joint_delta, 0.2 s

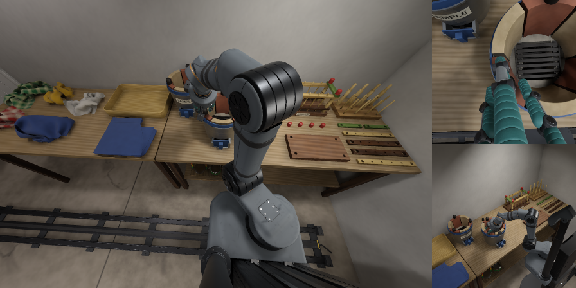R joints -39 6 -3 121 -30 41 -4, 530 259 237, 50 9 -86, 58 -77 25, 45. Torso joints 644. Base. Camera 10 173 724, 54 3 -84, 6 -100 0

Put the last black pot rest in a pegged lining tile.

R515483473442504597435500 B500500500
